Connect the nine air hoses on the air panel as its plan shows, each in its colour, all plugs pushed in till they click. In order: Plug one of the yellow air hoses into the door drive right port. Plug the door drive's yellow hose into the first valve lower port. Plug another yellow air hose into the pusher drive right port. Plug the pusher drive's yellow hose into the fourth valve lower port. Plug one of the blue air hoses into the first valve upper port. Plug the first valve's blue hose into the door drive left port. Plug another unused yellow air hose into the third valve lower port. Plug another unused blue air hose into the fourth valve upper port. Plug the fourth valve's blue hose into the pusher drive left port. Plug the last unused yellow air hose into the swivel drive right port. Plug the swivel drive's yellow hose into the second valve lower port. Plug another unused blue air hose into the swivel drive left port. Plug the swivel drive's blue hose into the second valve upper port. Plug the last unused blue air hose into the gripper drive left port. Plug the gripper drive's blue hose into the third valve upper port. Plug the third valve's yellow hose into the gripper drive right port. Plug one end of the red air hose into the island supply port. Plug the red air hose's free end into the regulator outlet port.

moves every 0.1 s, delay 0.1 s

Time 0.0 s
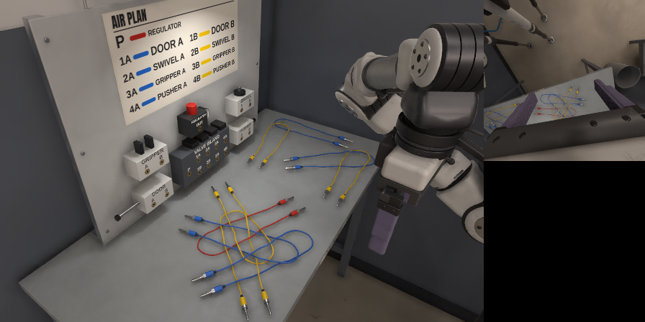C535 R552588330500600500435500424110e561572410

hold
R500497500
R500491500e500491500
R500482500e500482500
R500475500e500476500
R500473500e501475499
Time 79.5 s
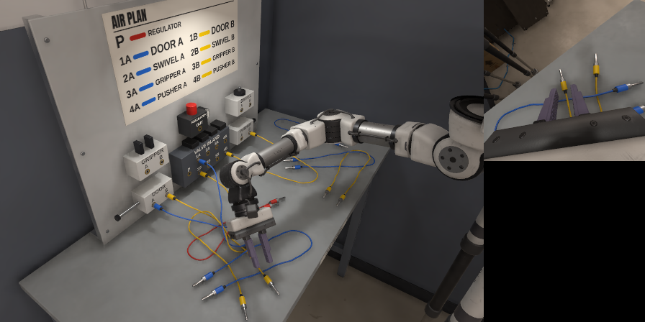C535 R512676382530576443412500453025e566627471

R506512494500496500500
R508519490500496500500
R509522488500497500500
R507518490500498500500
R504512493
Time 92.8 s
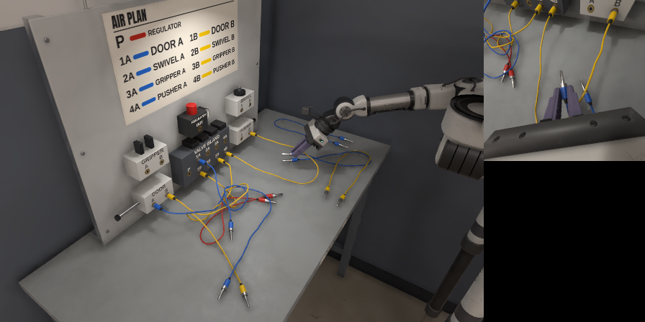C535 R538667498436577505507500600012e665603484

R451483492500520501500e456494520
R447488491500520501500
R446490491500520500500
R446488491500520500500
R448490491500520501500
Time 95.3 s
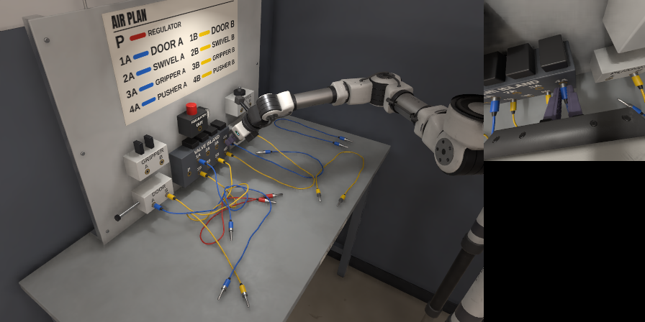C535 R485659500446576537556500583012e606606493

hold
R495501504
hold
R497501503
R500501501500500500500
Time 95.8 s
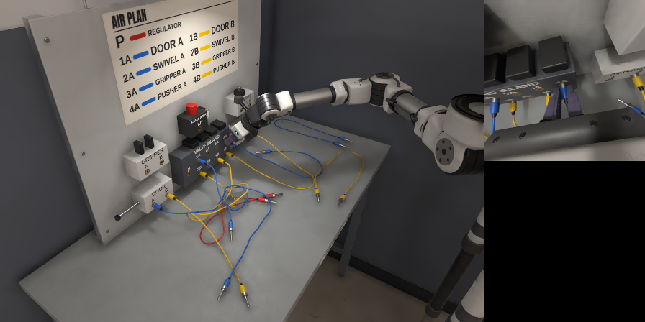C535 R485659500446576537556500583012e606606493

R501501500
hold
hold
hold
hold
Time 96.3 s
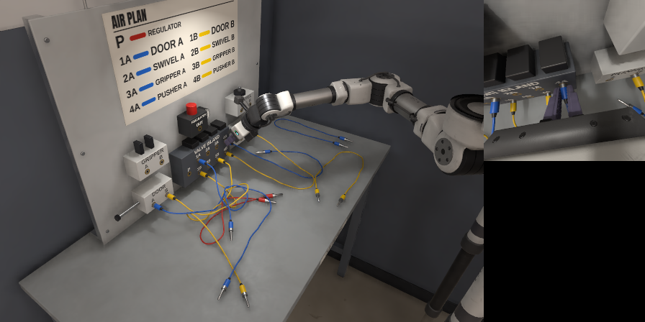C535 R485659500446576536556500583012e607606493

hold
hold
hold
hold
hold
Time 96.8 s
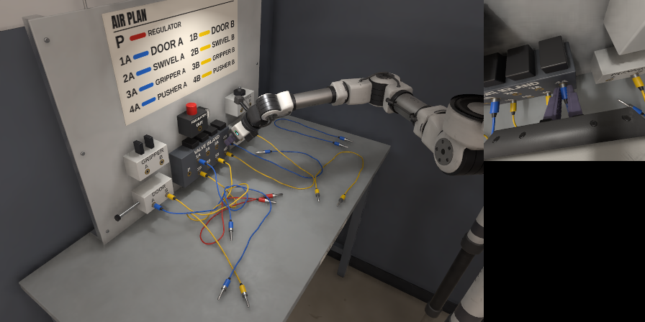C535 R485659500446576536556500583012e607606493

hold
hold
hold
hold
hold
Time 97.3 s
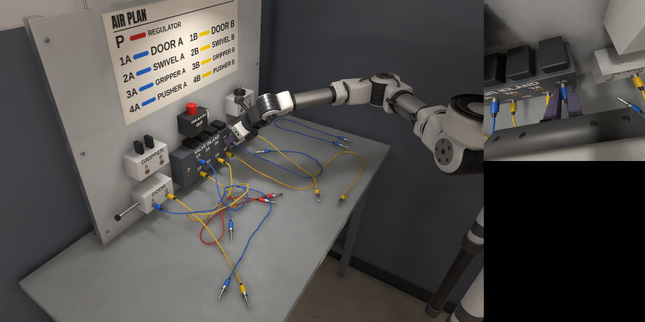C535 R485659500446576536556500583012e607606493

hold
hold
hold
hold
hold
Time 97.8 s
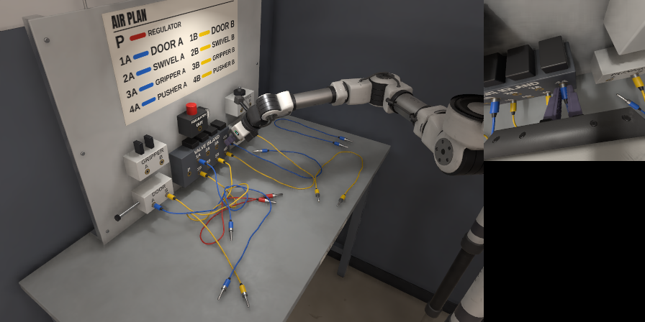C535 R485659500446576536556500583012e607606493

hold
hold
hold
hold
hold
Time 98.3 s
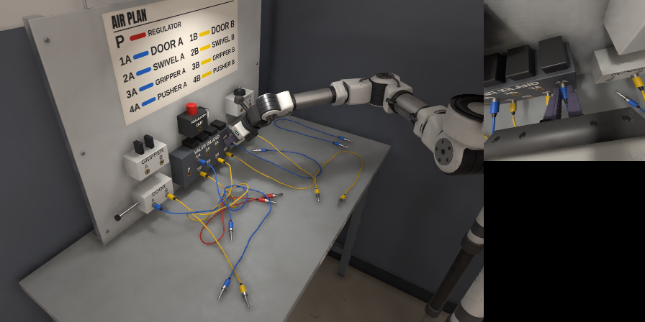C535 R485659500446576536556500583012e607606493

hold
hold
hold
hold
hold
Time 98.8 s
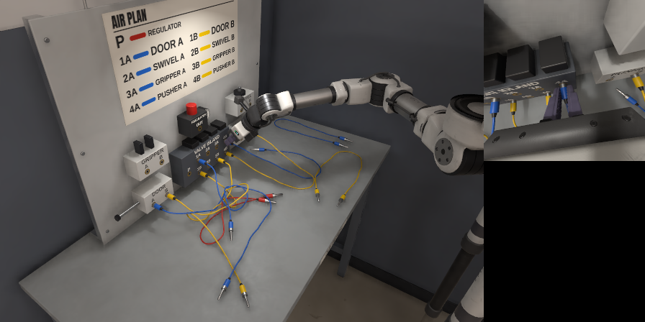C535 R485659500446576536556500583012e607606493

hold
hold
hold
hold
hold
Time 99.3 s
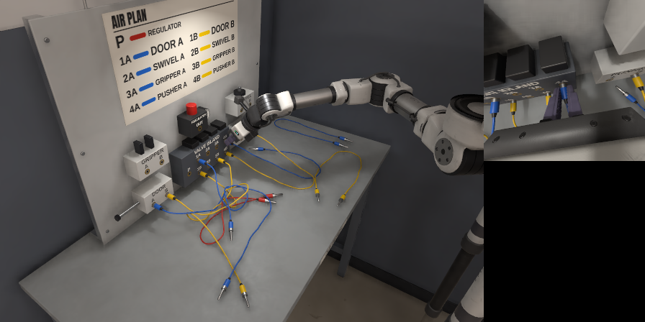C535 R485659500446576536556500583012e607606493

hold
R501501500500500499514
R501501500500500499510
hold
hold
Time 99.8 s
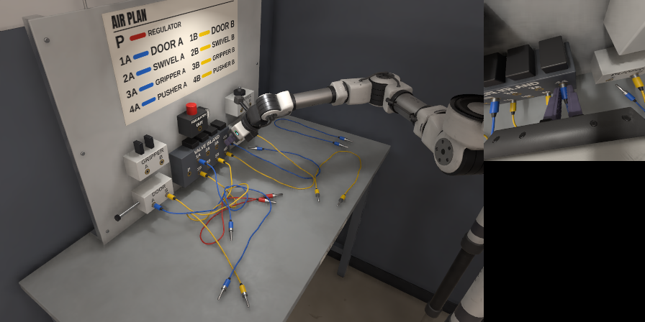C535 R486659500446576537556499583022e607606493

hold
hold
R500498500
R503494498
R508489497500499501500
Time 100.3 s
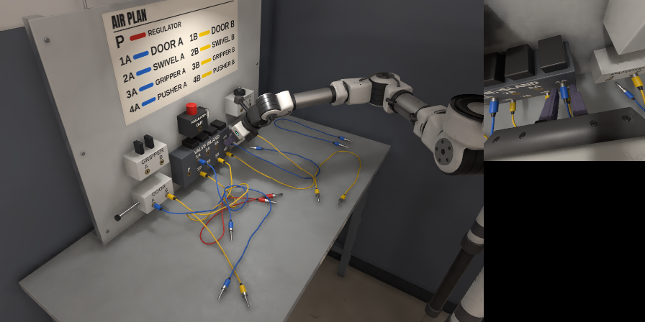C535 R486658499446576536556499583022e607606493

R515484500500496501500
R522481506500492500503
R528485514500488500500
R533492522499484500500
R535500527499482500500
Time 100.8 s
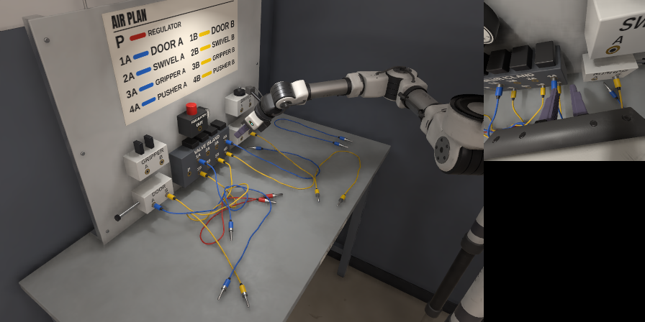C535 R498652504441576527541500591025e623602494

R536506529500481500500
R536511528500480500500
R537514528500480500500
R536515527500481500500
R536515527500481500500
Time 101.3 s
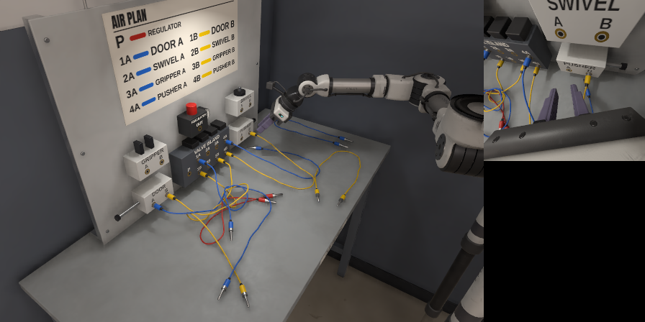C535 R517657519435576506509500600025e643609492

R533516525500481500500
R529517522500483500500
R521516515501488499500
R513511509501492499500
hold
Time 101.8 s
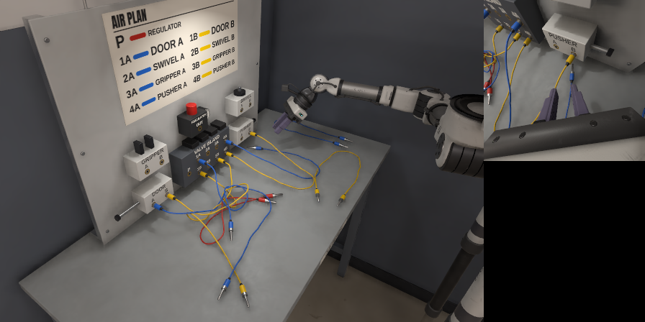C535 R530664529437577489484500599025e646619490

R501502501500499500500
hold
hold
R500497501500502500500
R498494502500505500500
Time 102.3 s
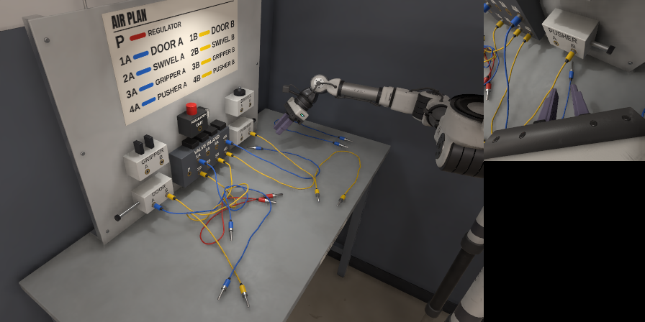C535 R530664529436576490484500599025e646619490

R493492504500510500500
R488492505500514500500
R485496507500515500500
R484501507500515500500
R488505505500512500500
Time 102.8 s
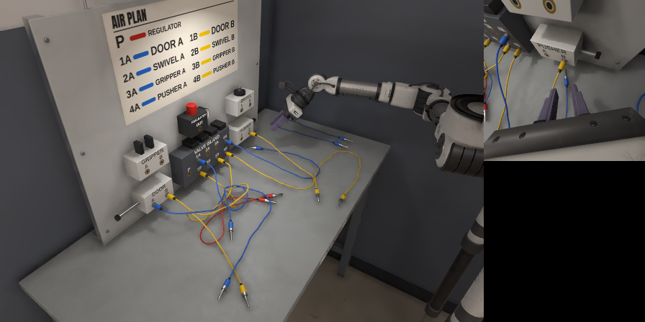C535 R524662532436577504506500600025e644614491

R493505503500508500500
R498503502500504500500
hold
R500500500
hold
R500501500500500500496
R498506499
